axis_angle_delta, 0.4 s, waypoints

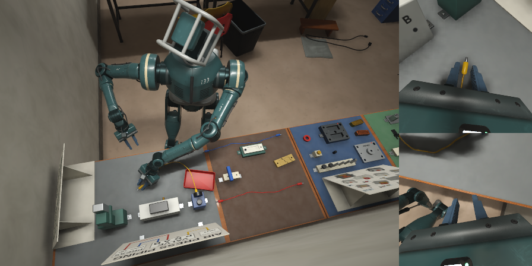R 320 -316 62, 39 32 -86, 64 -77 1, 32. L 537 -243 17, 48 -47 -74, -69 -72 1, 26. Base. Camera 811 23 1223, -46 3 -89, -4 100 5

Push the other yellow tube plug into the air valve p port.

right position: 0.0 0.0 0.0; rotation: 0.79 -0.35 0.50 0.2
left position: 0.2 -0.2 -0.4; rotation: -0.21 -0.97 -0.13 0.2
base: 0.0 0.0 0.0
